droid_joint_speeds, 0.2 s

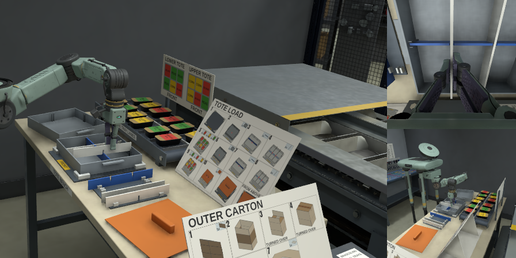R joints -27 107 77 113 -113 -95 -90, 576 -234 894, -2 0 -100, -1 100 0, 3. Torso joints 563. Base. Camera -78 -1677 1549, 54 77 -34, 84 -54 9

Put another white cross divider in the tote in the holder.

[-0.04, 0.01, 0.08, 0.15, 0.11, 0.15, -0.06, 1.00, -0.007, 0.000, 0.000, 0.00]
